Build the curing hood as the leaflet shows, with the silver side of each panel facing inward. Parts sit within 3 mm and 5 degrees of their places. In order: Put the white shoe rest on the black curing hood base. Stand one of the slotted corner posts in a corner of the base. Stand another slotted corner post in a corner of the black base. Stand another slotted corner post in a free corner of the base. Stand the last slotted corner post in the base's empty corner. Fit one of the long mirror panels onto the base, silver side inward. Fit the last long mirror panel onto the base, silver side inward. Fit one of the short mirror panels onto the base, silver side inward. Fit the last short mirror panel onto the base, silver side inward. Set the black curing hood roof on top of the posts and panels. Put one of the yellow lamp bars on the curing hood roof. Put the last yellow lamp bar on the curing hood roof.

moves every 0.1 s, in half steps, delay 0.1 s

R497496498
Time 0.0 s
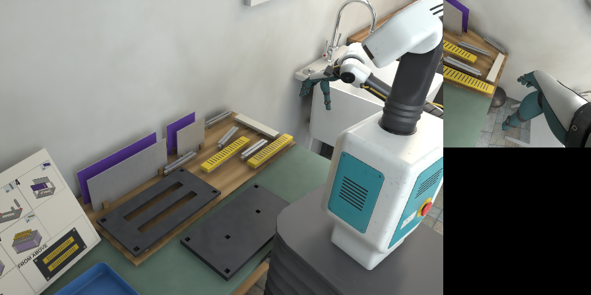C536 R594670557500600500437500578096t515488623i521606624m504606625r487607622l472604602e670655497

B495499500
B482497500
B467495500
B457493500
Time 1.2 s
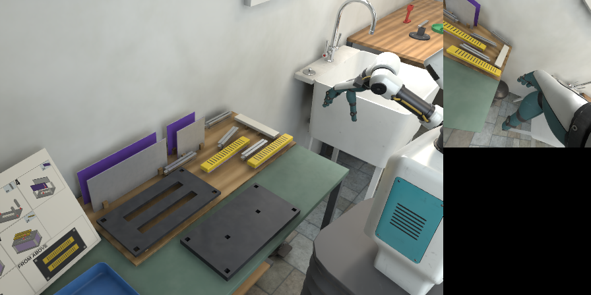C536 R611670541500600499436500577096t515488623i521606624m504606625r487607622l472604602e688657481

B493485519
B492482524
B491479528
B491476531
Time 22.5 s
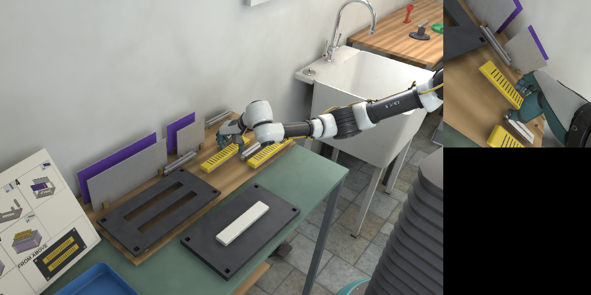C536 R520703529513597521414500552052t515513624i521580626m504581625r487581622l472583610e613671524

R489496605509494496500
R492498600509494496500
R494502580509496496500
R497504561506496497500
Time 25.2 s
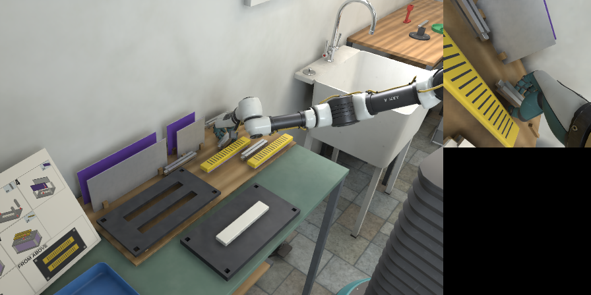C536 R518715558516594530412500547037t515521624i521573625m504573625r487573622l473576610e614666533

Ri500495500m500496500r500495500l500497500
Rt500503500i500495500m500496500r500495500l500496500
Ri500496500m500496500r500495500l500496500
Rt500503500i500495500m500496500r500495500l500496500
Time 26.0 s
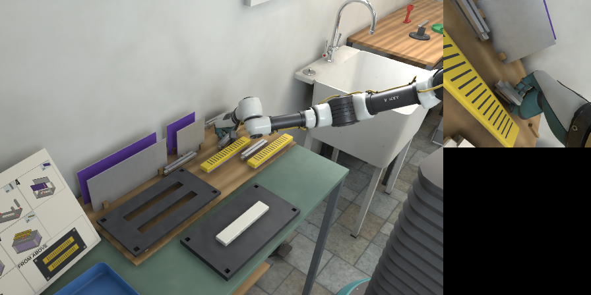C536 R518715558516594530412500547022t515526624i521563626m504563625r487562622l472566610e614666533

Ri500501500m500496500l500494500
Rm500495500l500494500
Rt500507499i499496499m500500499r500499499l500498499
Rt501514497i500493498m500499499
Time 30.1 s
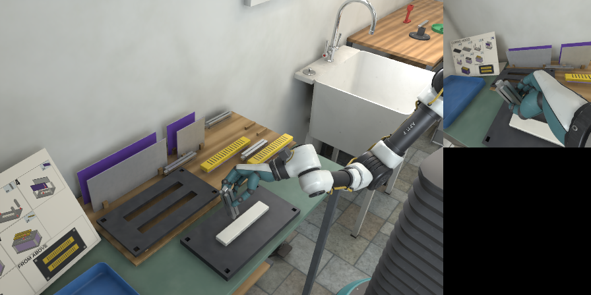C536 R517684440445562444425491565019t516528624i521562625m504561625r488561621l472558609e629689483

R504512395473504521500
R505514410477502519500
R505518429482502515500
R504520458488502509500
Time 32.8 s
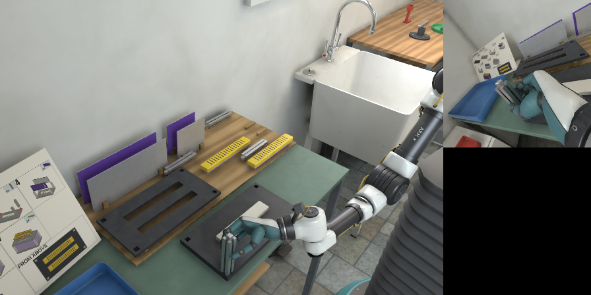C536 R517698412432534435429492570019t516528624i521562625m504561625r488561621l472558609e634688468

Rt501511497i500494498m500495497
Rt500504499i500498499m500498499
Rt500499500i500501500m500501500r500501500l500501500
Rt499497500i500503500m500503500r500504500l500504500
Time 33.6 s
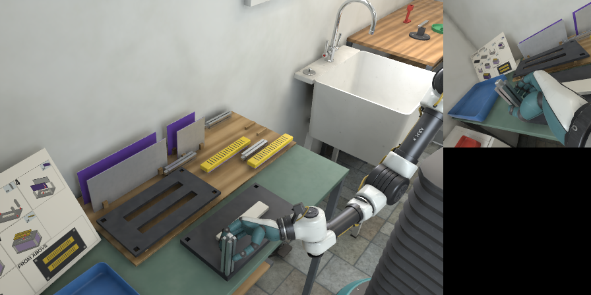C536 R517698412432535436429492570035t515520624i521570625m504570625r488569621l472568610e634688468

Rt500501500
hold
Rl501501500
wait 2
R507494504t500488500i500512500m500512500r500512501l500512500
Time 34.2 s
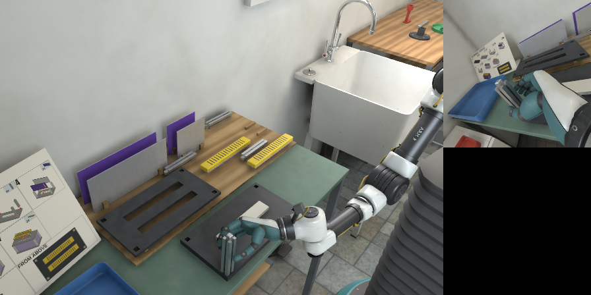C536 R517698412432535435429492570039t515520624i521574625m504574625r488574621l472576609e634688468

R513490510t500476500i500524500m500524500r500518501l500519498
R522484518t500470499i500530499m500526501r500525501l500523494
R528478523m500522500r500520500l500514495
R528478531504500498500t500488498l499510495
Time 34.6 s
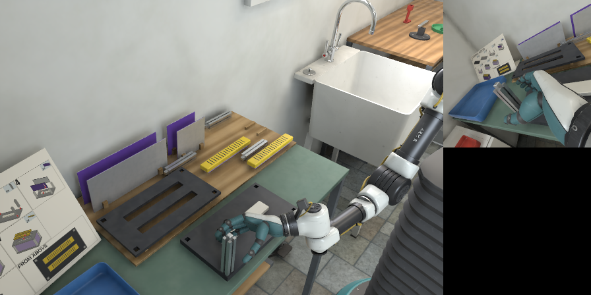C536 R520696415432535435429492570090t515494624i521601625m504598626r488595623l472597606e636690470

R523480532510500494500r500508499
R512484530518502490500l500503498
R501490526524502486500
R493492524528500484500
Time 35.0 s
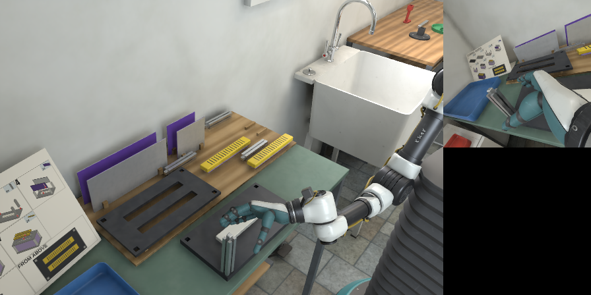C536 R524693422434544440429490570096t515488623i521606624m504606625r488606622l472602603e641693472

R489494526530500481500
R489494526530500481500
R490492524532500482500
R490496524533500480500
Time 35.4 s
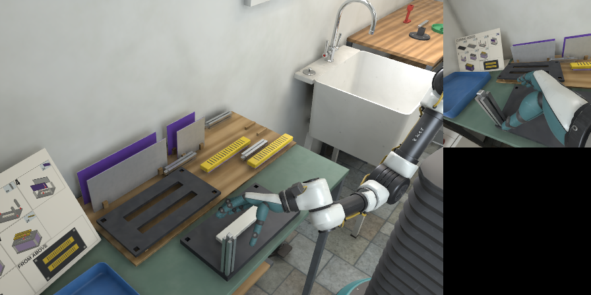C536 R521694428442565451427485567096t515488623i521606624m504606625r488607622l473601604e636690471

R490496524533500480500
R487496525532500482500
R487496525530500481500
R490496524530502481500
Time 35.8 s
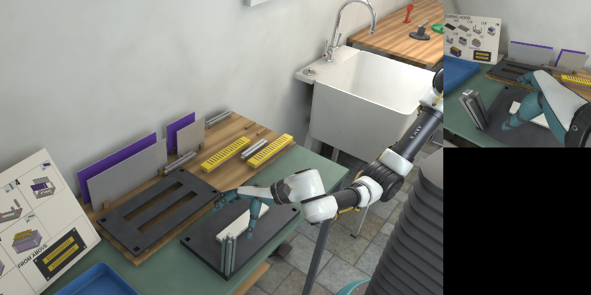C536 R519694433451581466425481563096t515488623i521606624m504606625r488607622l473601604e630686469

R491496523532502482500
R490496522529500482500
R491496520525500485500
R495496513518500490500
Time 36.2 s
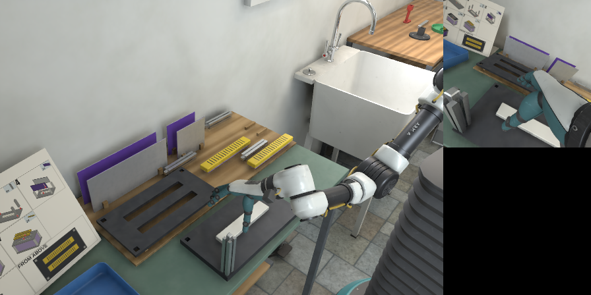C536 R517695439464592486422478559096t515488623i521606624m504606625r488607622l473601604e623680466

R498496508511500493500
hold
R502496501
hold
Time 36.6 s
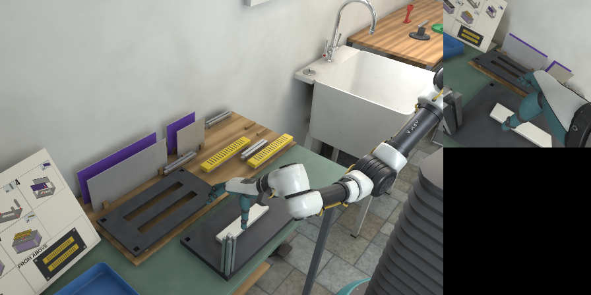C536 R516695442470595495421478557096t515488623i521606624m504606625r488607622l473601604e620677465

hold
B502500499
B507500495
B514501489
B521501483
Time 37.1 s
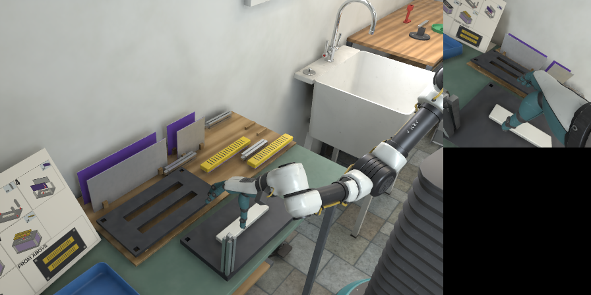C536 R515695443469595495421478558096t515488623i521606624m504606625r488607622l473601604e619677465

B528501478
B534501474
B538501470
B542501467
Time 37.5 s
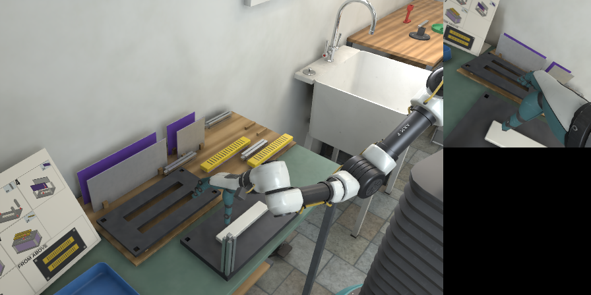C536 R503695447469595497426478563096t515488623i521606624m504606625r488607622l473601604e610677462

B544501465
B546501464
B545501464
B544501465
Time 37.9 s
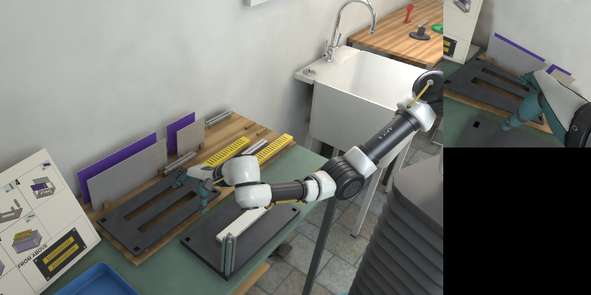C536 R487695457469595500433478571096t515488623i521606624m504606625r488607622l473601604e596677460

B542501466
B538501469
B534501473
B529500478
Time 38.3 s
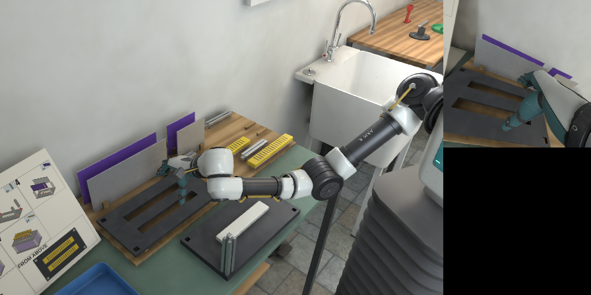C536 R474696467470595504440478577096t515488623i521606624m504606625r488607622l473601604e582677460

B522500483
B515501488
B508501493
R506492497502500501500
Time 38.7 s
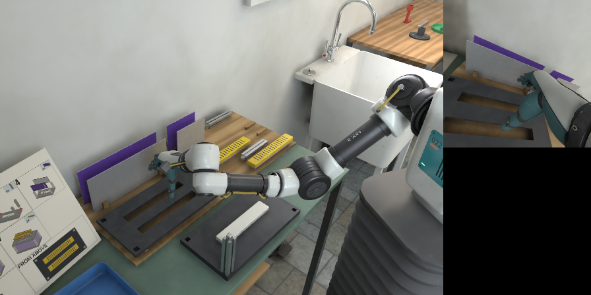C536 R467696473470595505444478580096t515488623i521606624m504606625r488607622l473601604e574677460

hold
hold
hold
hold
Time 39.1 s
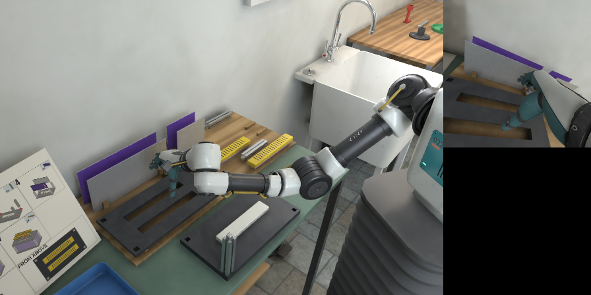C536 R468695473469595506444477580096t515488623i521606624m504606625r488607622l473601604e574677460

hold
hold
hold
hold
hold
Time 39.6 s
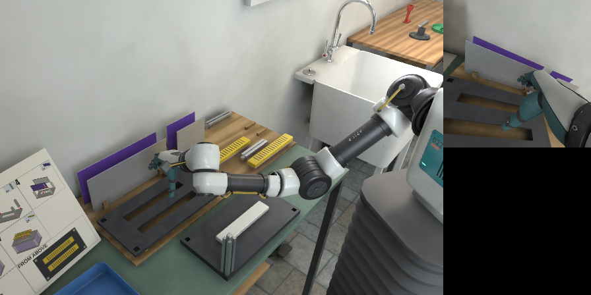C536 R468695473469595506444477580096t515488623i521606624m504606625r488607622l473601604e574677460

hold
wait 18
R504498505500498496500
R507500516502496489500
R512502530504492481500
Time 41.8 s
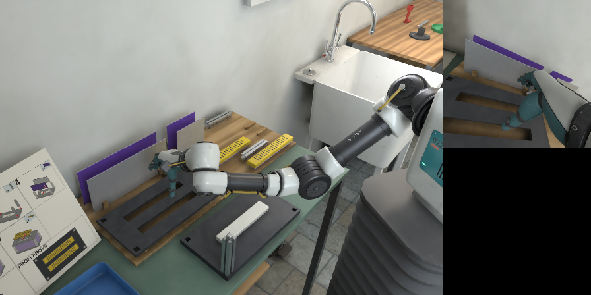C536 R468696474472596505443479579096t515488623i521606624m504606625r488607622l473601604e573677460

R517506542504490474500
R518510552505488468500
R520512556507486465500
R520512556507486465500
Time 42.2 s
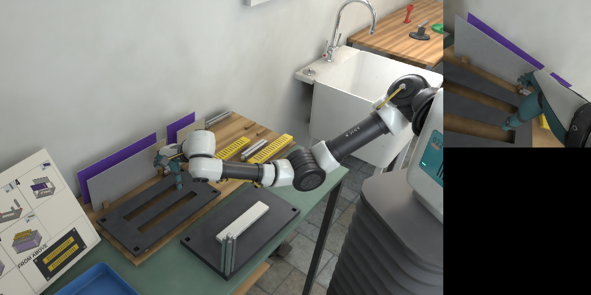C536 R472698483491599507433489573096t515487623i521606624m504606625r488607622l473601604e571675466

R521512552506488466500
R518514543505490473500
R513514533503492479500
R508510518503494488500
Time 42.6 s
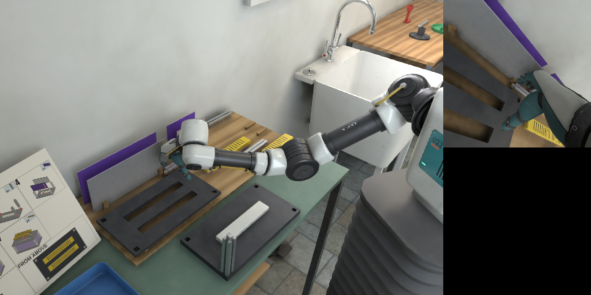C536 R476702494513599511426503567096t515487623i521606624m504606625r488607622l473601604e567671472

R507506509503498495500
R504502500501500498500
hold
hold
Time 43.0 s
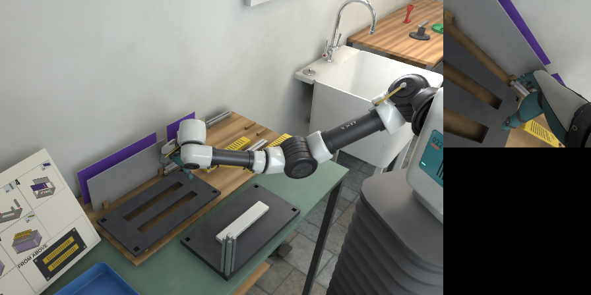C536 R477704496518598512425505566096t515487623i521606624m504606625r488607622l473601604e566670474

hold
R503494499
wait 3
R503506499
R503514499
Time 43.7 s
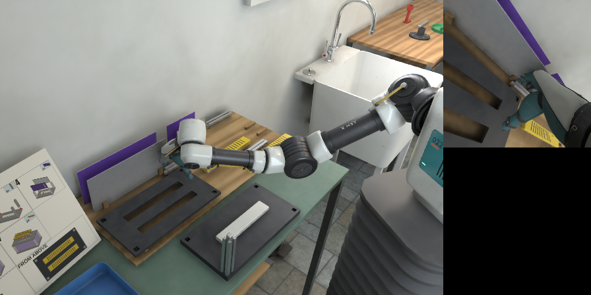C536 R477704496518598512425505566096t515487623i521606624m504606625r488607622l473601604e566670474

R501522498
R501522498
R503518499
R504508500502498501500
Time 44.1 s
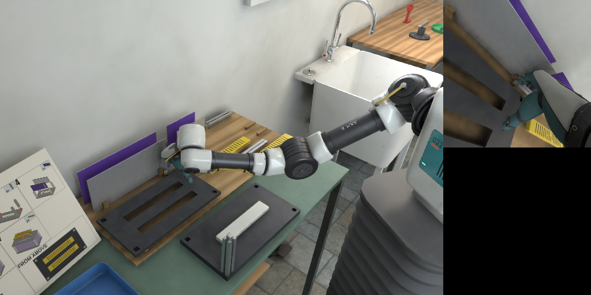C536 R477709496518598512425505566096t515487623i521606624m504606625r488607622l473601604e567671473

R508502502
R513498505500500500500
R516496512
R521496515
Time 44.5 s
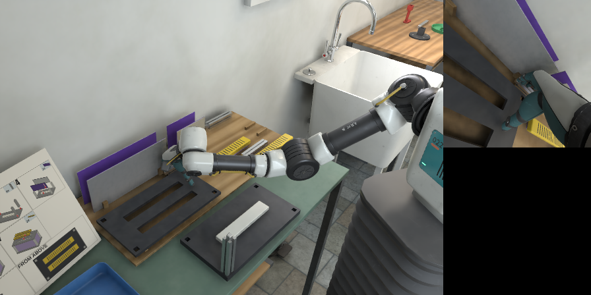C536 R478710497517598513424505565096t515487623i521606624m504607625r488607622l473601604e568672474

R525498517
R526498520
R530496525
R533496531i499500500
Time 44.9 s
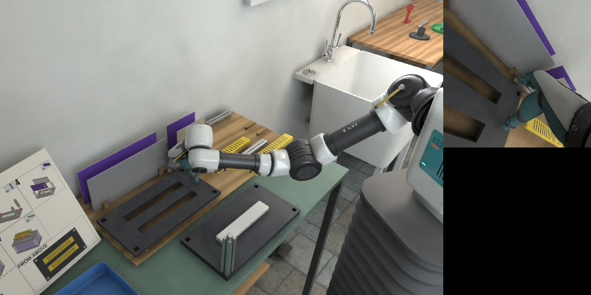C536 R482710501517598513425505565096t515487623i522606624m504607625r488607622l473601604e572676478

R535498535
R538496539
R538496539
R538498541
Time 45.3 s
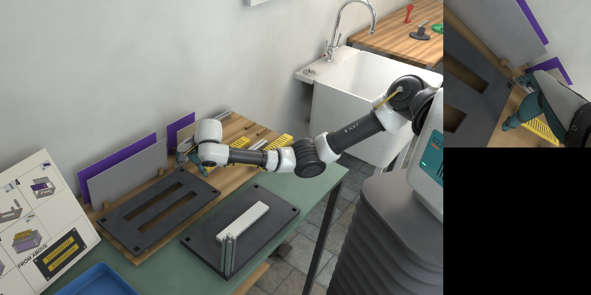C536 R489710508517598513425504565096t515487623i521607624m504607625r488607622l473601604e578680487

R537498540
R538498541i500498501
R538498539
R538498539
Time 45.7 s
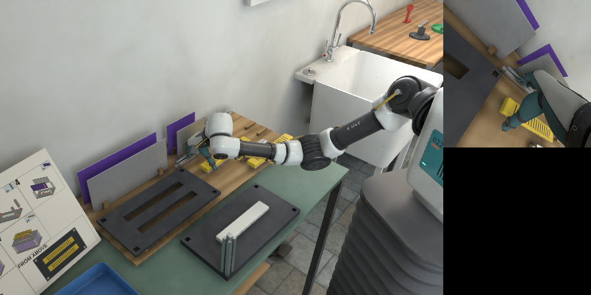C536 R497710517517598513425505565096t515487623i521607624m504606625r488607622l473601604e585682498

R538498539i500497501
R538498541
R538498541
R538498539
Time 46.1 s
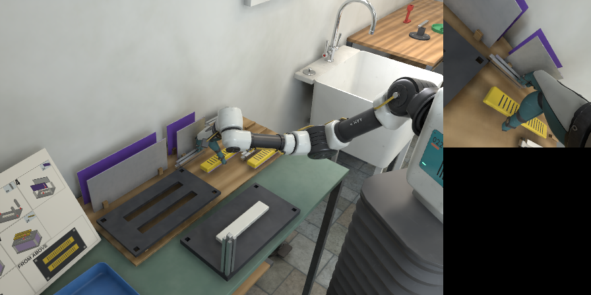C536 R504710526517598513424504565096t515487623i521606624m504607625r488607622l473601604e593681511

R538498539
R536498538
R528496531
R520492521i500501500
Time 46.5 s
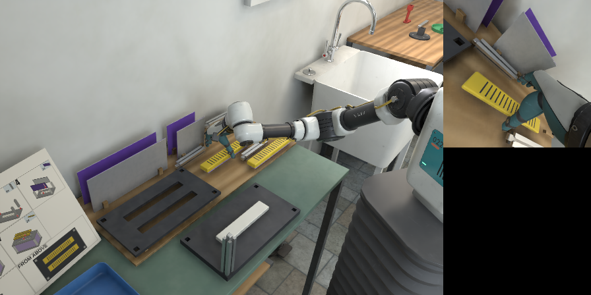C536 R512710535517598513425505566096t515487623i521604625m504607625r488607622l473601604e602675526

R509484508
R503472499
R500466496i500501500
R501468498
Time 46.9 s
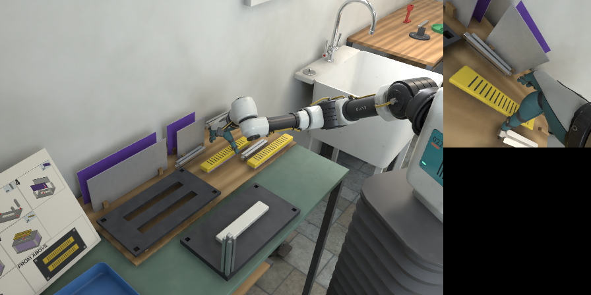C536 R515707538517598512425505566096t515487623i521605625m504607625r488607622l473601604e604668533

R501480498
hold
hold
hold
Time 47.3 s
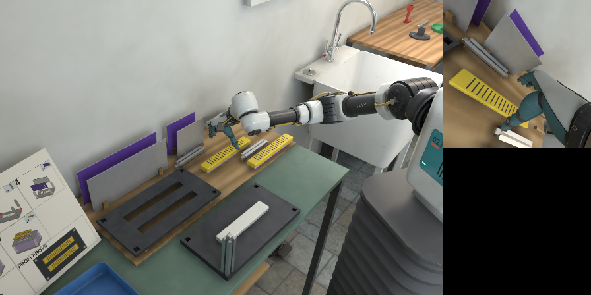C536 R515704537517598512425505566096t515487623i521606624m504607625r488607622l473601604e604665535

hold
hold
R499498497
hold
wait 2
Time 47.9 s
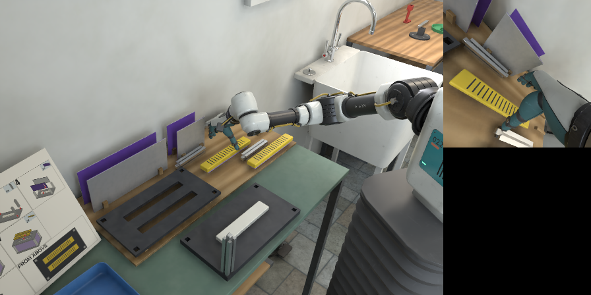C536 R515704537518598512425505566096t515487623i521606624m504607625r488607622l473601604e603666534

R498482496
R493464491
R489440484
R484420476
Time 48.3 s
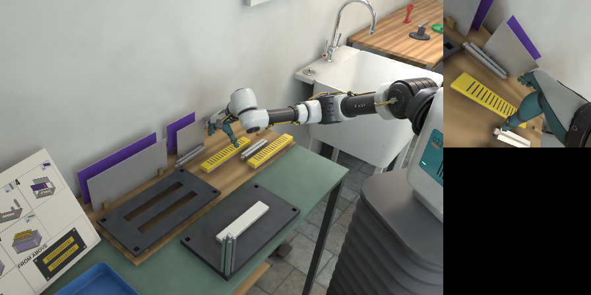C536 R513699536517598512425505566096t515487623i521606624m504607625r488607622l473601604e602665534

R478408471
R470410464
R457432451500498500500
R445456435
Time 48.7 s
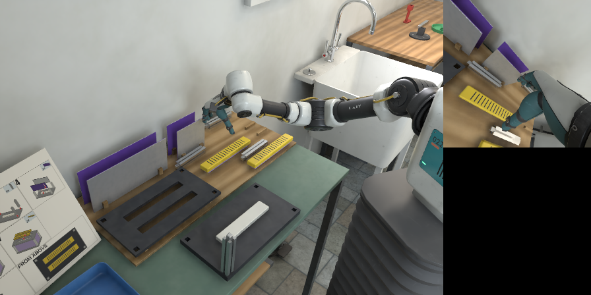C536 R508681530517598512425505566096t515487623i521606624m504607625r488607622l473601604e591667526

R437484426502498501500
R436506423
R445532432502498501500
R455554446
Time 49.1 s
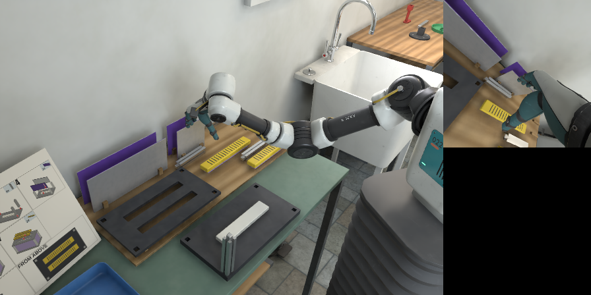C536 R494679514517598513424505565096t515487623i521606624m504607625r488607622l473601604e574672499

R467576462502498501500
R477588472
R484582479
R491564483
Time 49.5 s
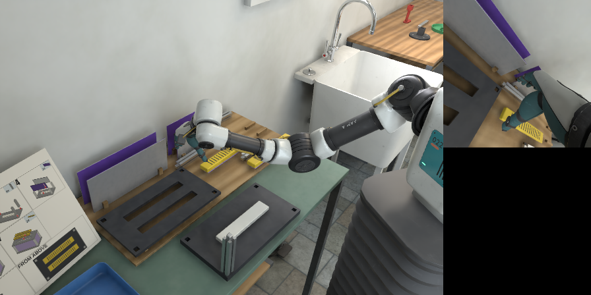C536 R487697507517598514423504564096t515487623i521606624m504607625r488607622l473601604e573675486

R496538491
R500516496
R503502499
R503498499
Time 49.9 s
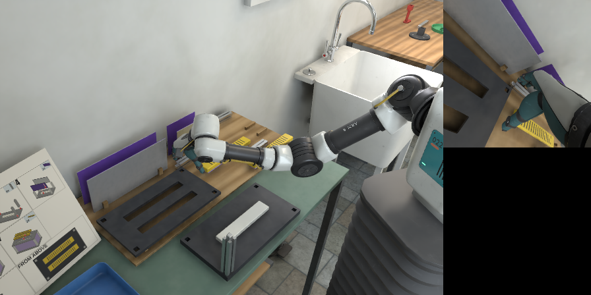C536 R485705505517598514423504564096t515487623i521606624m504607625r488607622l473601604e574677483

hold
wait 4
R504494500
hold
hold
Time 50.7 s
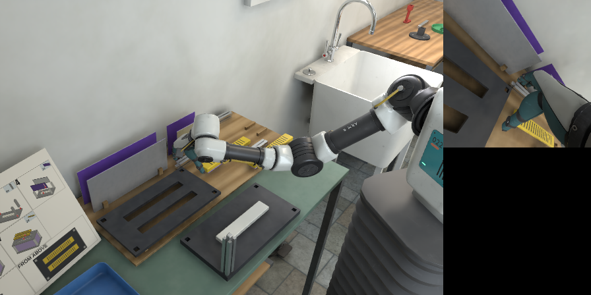C536 R485705505516598514423504564096t515487623i521606624m504607625r488607622l473601604e574678484

hold
R504504498500498500500
R504512498
R504520498
R504520498497500501500
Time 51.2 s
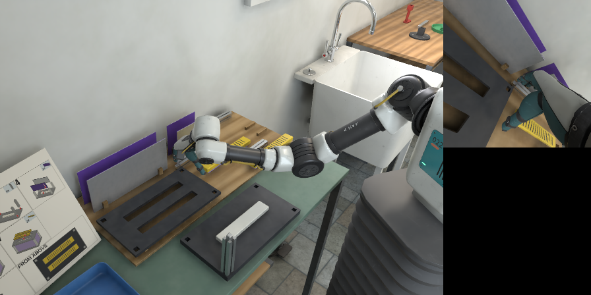C536 R486707505516598514422504563096t515487623i521606624m504607625r488607622l473601604e575678484

R504514498
R503506499500500500500
R502502501
R499498502
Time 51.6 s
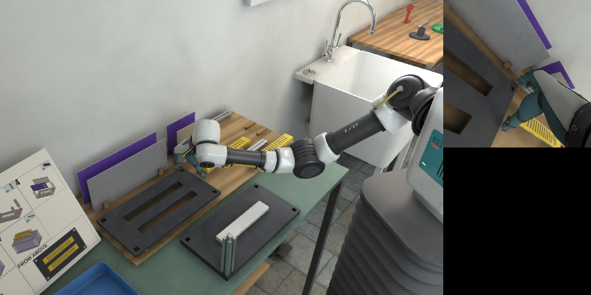C536 R486710505516598513422505563096t515487623i521606624m504606625r488607622l473601604e576679484

R498498503
R497498505
hold
Rm500502500
